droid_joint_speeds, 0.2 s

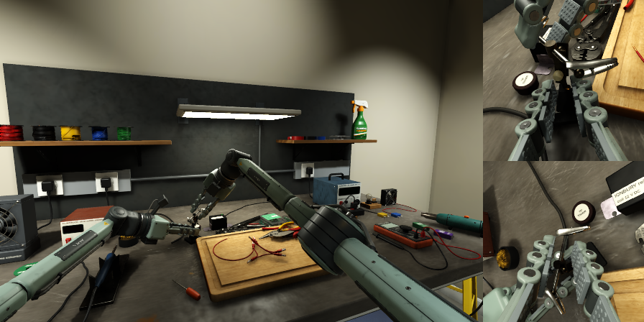R joints 88 12 -46 32 -111 73 48, 867 -119 94, 50 42 -76, -39 -67 -63, 22. L joints 79 2 -58 27 -68 49 -62, 852 -90 36, 42 -82 -39, -89 -46 1, 18. Torso joints 269. Camera 155 -30 343, 94 -32 -11, -32 -95 0

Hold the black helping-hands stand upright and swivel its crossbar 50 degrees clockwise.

[0.00, 0.00, 0.00, 0.00, 0.00, 0.00, 0.00, 1.00, 0.00, 0.00, 0.00, 0.00, 0.00, 0.00, 0.00, 1.00, 0.000]
